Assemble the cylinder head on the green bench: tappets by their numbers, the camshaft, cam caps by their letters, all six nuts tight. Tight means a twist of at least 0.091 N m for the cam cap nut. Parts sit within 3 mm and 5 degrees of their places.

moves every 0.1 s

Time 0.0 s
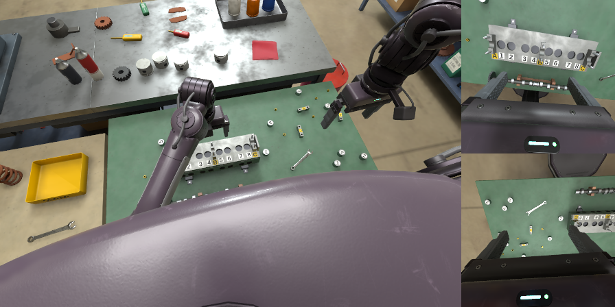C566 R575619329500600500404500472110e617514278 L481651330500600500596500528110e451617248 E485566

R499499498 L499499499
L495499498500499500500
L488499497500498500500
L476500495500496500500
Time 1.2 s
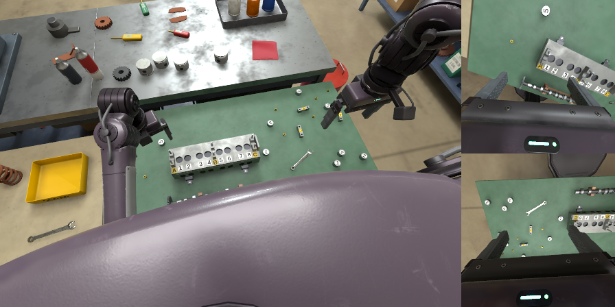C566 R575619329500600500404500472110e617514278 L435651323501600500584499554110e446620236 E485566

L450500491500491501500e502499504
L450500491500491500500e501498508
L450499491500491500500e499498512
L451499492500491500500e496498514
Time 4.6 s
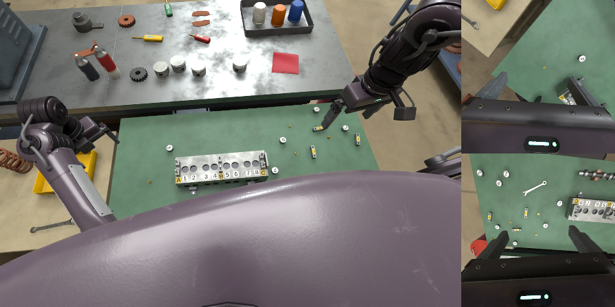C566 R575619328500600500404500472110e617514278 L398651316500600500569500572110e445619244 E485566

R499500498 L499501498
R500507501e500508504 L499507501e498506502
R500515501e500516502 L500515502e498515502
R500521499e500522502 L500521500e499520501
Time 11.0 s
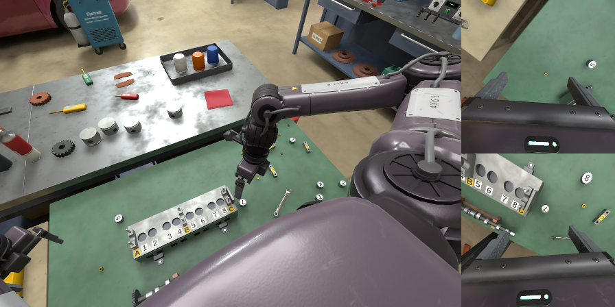C554 R513649330491599491550512586110e588557329 L376654271500600500540500592110e445622220 E464554

R496501501505472499500e487497510
R497500501504474499500e489498508
R498500501504476499500
R499500502504479498500e490495508
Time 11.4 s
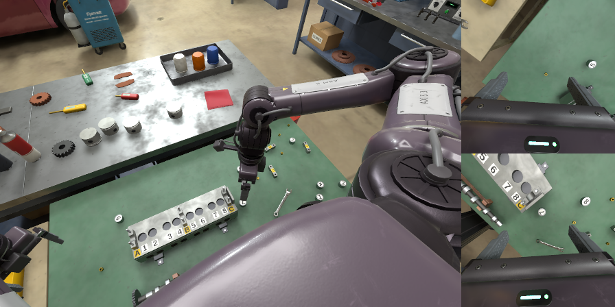C554 R511650331496600496507505600110e583556332 L376655271500600500540500592110e446622220 E464554

R500499502503481498500
R500498502502484499500
R500499501502487499500
R500499501502489499500e493496504
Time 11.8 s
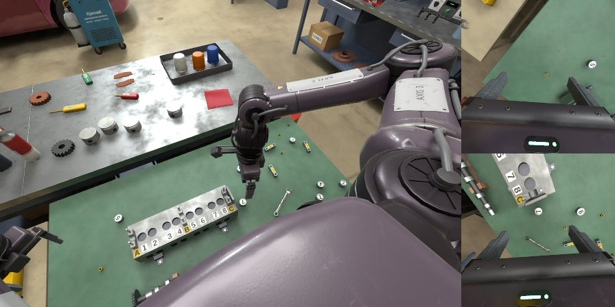C554 R511649332499600498485502599110e581554334 L376654271500600500540500592110e446622220 E464554

R500499501502492499500
R500499501501495499500
hold
hold
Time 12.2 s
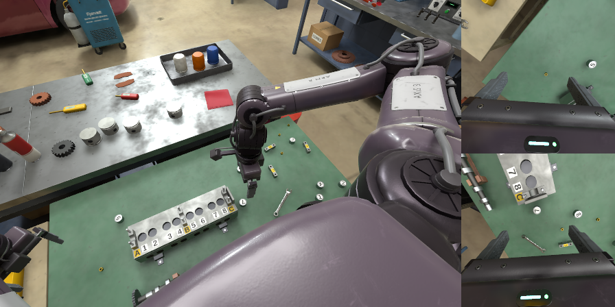C554 R511650333500600500477500597110e579554334 L376654271500600500540500592110e446622220 E464554

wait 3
R500499498
R500499497
hold
hold
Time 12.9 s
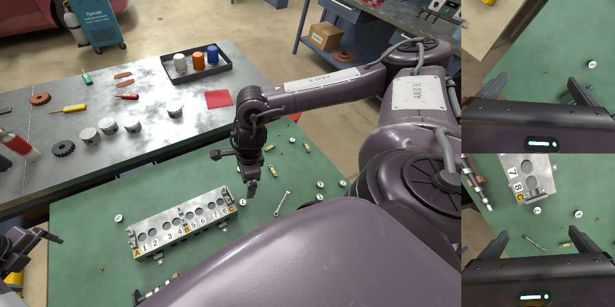C554 R511650333500600500477500597110e579554334 L376654271500600500540500592110e446622220 E464554

R500505499501498500460
R500514499501496500460
R500526499500494500460
R500537499500492500500
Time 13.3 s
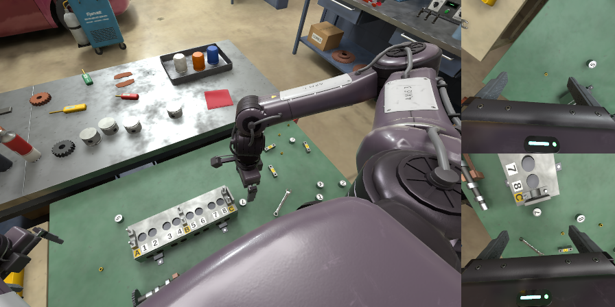C554 R511656333500600500471500596110e578556335 L376654271500600500540500592110e446622220 E464554

R499543499500490500500e484512507
R500545499500490500460
R500544499501491500460
R500541498501493501470
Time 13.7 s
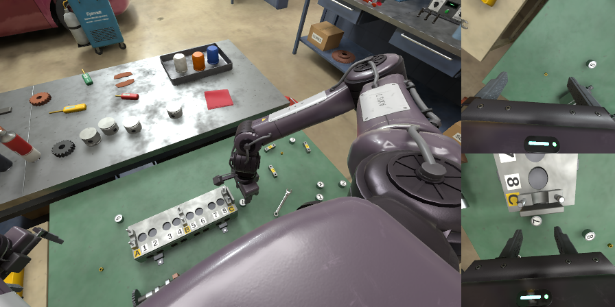C554 R511679333501600500456500590050e570563337 L376655271500600500540500592110e446622220 E464554

R500530499
R500517499
R500507499500500500500
hold
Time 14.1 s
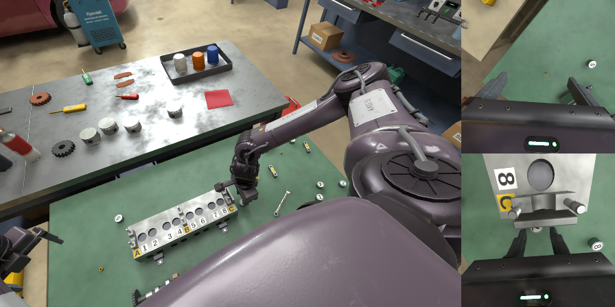C554 R511686333500600500455500589042e567567338 L376655271500600500540500592110e446622220 E464554

hold
hold
R500492499
R500483499
R500470499
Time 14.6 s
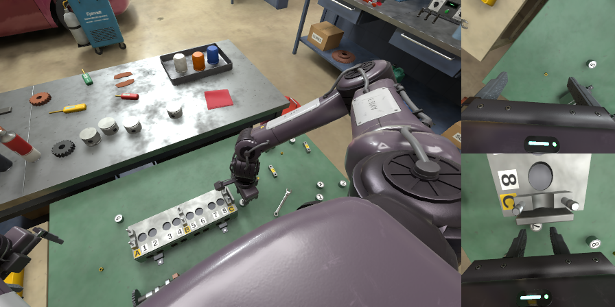C554 R511683333500600500455500589042e569566337 L376655271500600500540500592110e446622220 E464554

R500459499
R500455499
R500457499
R500467499
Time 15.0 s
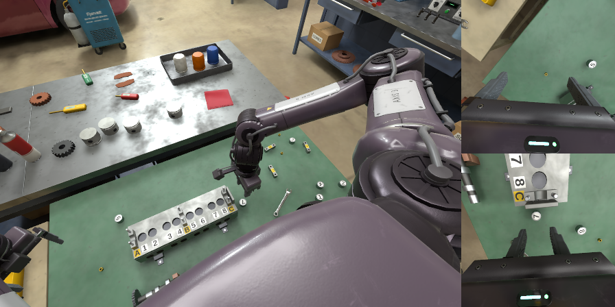C554 R511664333500600500455499589042e575558336 L376655271500600500540500592110e446622220 E464554

R500479498
R500490499
hold
hold
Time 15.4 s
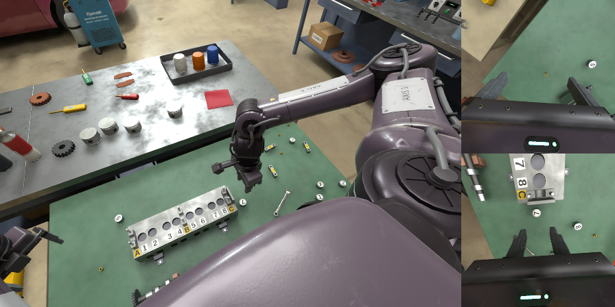C554 R511659333500600500455500589042e577556336 L376655271500600500540500592110e446622220 E464554

hold
R501507498
R501516498e493504503
R501528498e490509504
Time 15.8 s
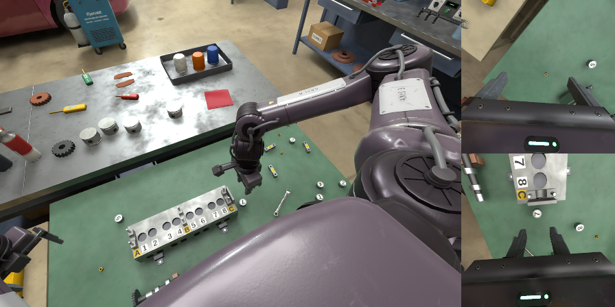C554 R511661333500600500455500589042e576557336 L376654271500600500540500592110e446622220 E464554

R500539498e485514505
R501544497
R502542498
R502531498
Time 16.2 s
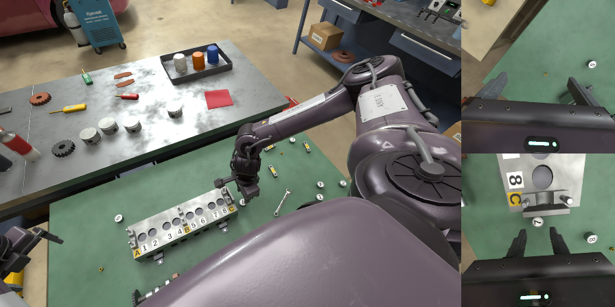C554 R512681332501600500455500589042e569565337 L376654271500600500540500592110e446622220 E464554

R500518498
R500508499
hold
hold
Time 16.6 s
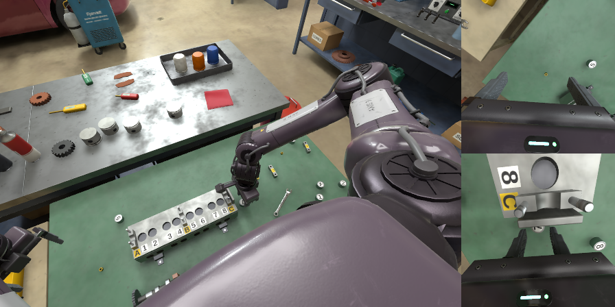C554 R512686332500600500455500589042e568567338 L376654271500600500540500592110e446622220 E464554

R500499499
R500498499
R500492499
R500484499
R500471499
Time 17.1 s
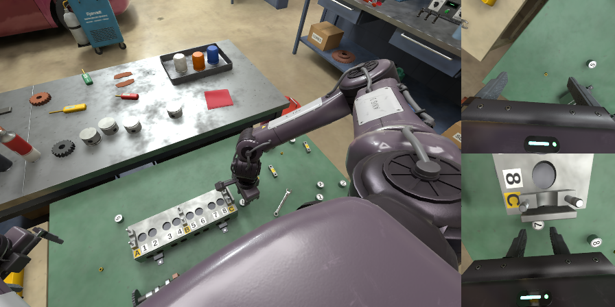C554 R512681332500600500455500589042e569566337 L376654271500600500540500592110e446622220 E464554

R500459499
R500454499
R501457499
R501467499
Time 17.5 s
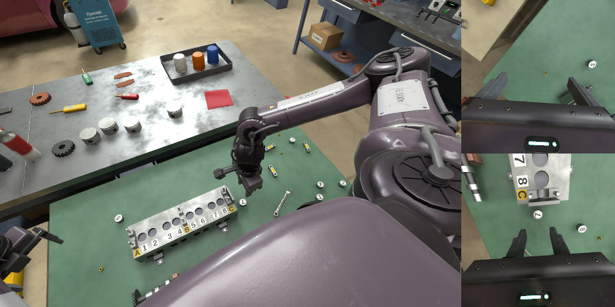C554 R512662332500600501455499589042e576558336 L376654271500600500540500592110e446622220 E464554

R500479499
R500490499
hold
hold
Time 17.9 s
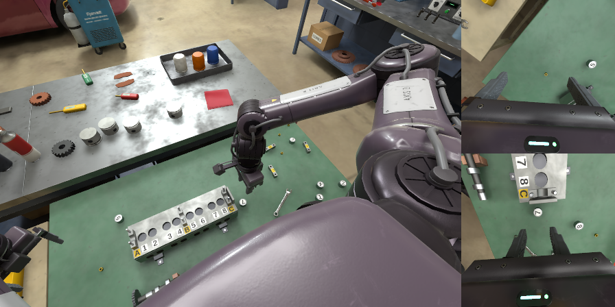C554 R512659332500600500455500589042e578556335 L376654271500600500540500592110e446622220 E464554

R500507498e495500503
R500516498e492503504
R499528499e489509505
R499539499
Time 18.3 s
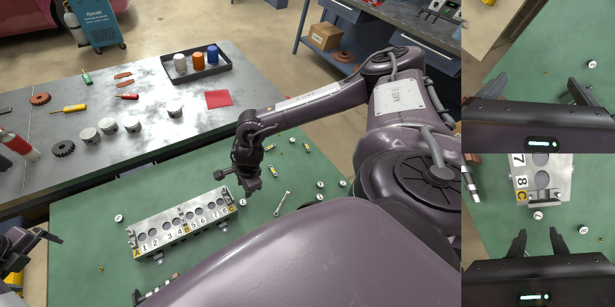C554 R511669332500600500455500589042e575558336 L376654271500600500540500592110e446622220 E464554

R500544499
R500542500
R500531499
R500519499
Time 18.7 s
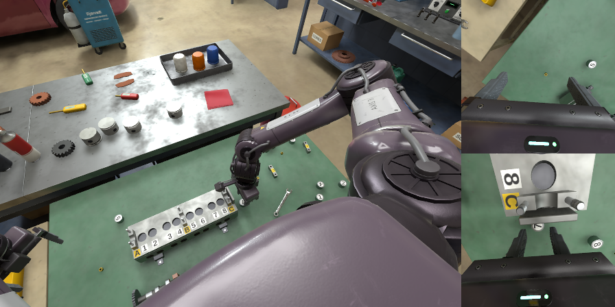C554 R511685332501600500455500589042e568566337 L376654271500600500540500592110e446622220 E464554

R500508499
hold
R500499499
hold
R500498499
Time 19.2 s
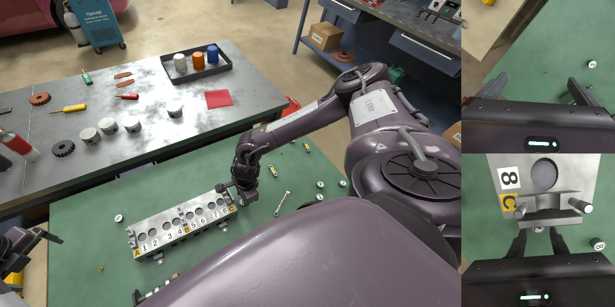C554 R511686332500600500455500589042e568567338 L376654271500600500540500592110e446622220 E464554

R500492499
R500483499
R500470499
R500459499
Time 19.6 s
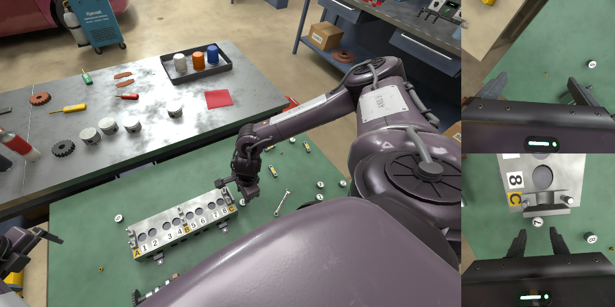C554 R511676332500600500455500589042e571564337 L376654271500600500540500592110e446622220 E464554

R500455499
R501457499
R501467499e507485499
R500479498
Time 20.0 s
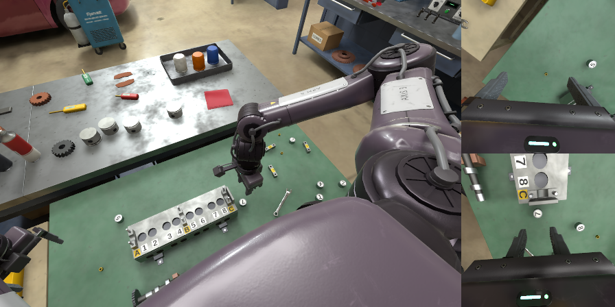C554 R511660332500600500455499589042e577556336 L376654271500600500540500592110e446622220 E464554

R500490499
hold
hold
hold
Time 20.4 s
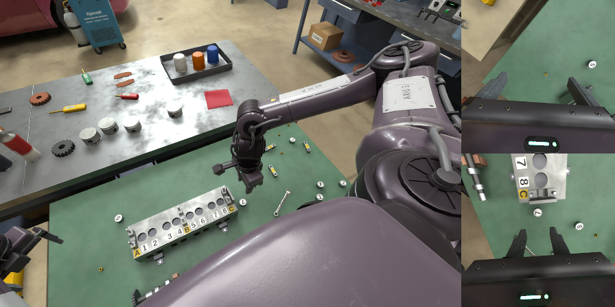C554 R511659332500600500455500589042e577555335 L376654271500600500540500592110e446622220 E464554

R500507498
R500516498
R500528499
R500539500
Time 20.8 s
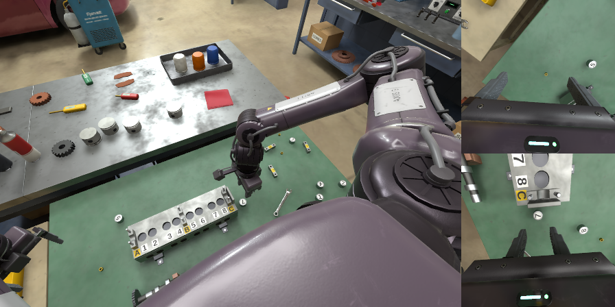C554 R511668332500600500455500589042e575558336 L376654271500600500540500592110e446622220 E464554

R500544499
R500542499500500501500
R500531499
R500518499
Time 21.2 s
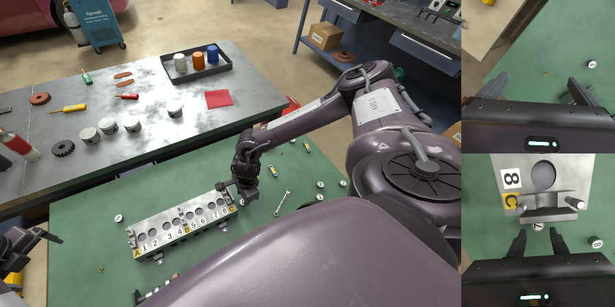C554 R511685332500600500455500589042e569566337 L376654271500600500540500592110e446622220 E464554

R500507499
hold
R500499499
hold
R500500499
R500506499
